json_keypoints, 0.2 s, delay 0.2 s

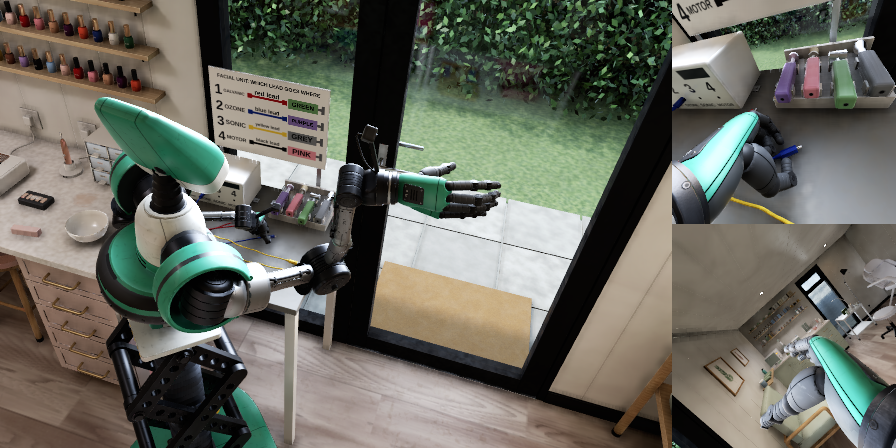R 487 -395 705, 100 0 -5, 1 -98 22, 96, tips 15 -12 123, 21 106 124, 4 106 125, -13 107 122, -28 104 102. L 387 328 7, 35 -13 -93, -28 -96 3, 12, tips 17 -28 106, 18 -66 108, 6 -43 74, -10 -40 66, -21 -39 60. Base. Camera -165 -1000 1294, 40 65 -65, 88 -48 6
{"right": {"points": [366.8, -395.3, 711.3, 486.0, -338.5, 692.6, 487.4, -451.7, 718.0], "thumb": [14.9, -12.0, 123.1], "index": [21.1, 105.6, 124.2], "middle": [3.9, 106.3, 125.3], "ring": [-12.5, 106.7, 121.6], "little": [-28.1, 104.4, 102.2]}, "left": {"points": [345.1, 344.0, 118.7, 382.6, 312.7, 7.9, 391.7, 343.4, 7.0], "thumb": [17.2, -27.6, 106.4], "index": [17.6, -66.1, 107.9], "middle": [6.4, -43.2, 74.4], "ring": [-9.9, -40.3, 66.3], "little": [-20.9, -38.8, 59.6]}, "base": [0.0, 0.0, 0.000]}

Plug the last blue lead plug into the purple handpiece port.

{"right": {"points": [366.4, -395.7, 711.3, 485.5, -338.9, 692.7, 486.9, -452.1, 718.1]}, "left": {"points": [345.3, 344.4, 106.0, 383.0, 312.8, -4.6, 392.2, 343.5, -5.6], "thumb": [16.6, -27.3, 106.3], "index": [17.6, -65.9, 107.9], "middle": [6.4, -43.2, 74.6], "ring": [-10.0, -40.6, 65.8], "little": [-20.6, -38.7, 59.7]}, "base": [0.1, 0.1, 0.000]}
